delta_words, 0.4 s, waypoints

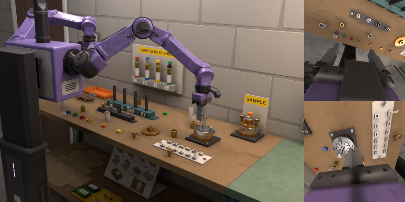R 239 512 1402, 0 100 -1, -65 -1 -76, 5. L -333 338 1758, 0 100 0, 85 0 -53, 94. Base. Camera 646, 1 30 95, 100 -2 0

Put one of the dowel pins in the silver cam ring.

R right 1 down 19 away 14 tipaway 0 close 4 L right 0 B500500500
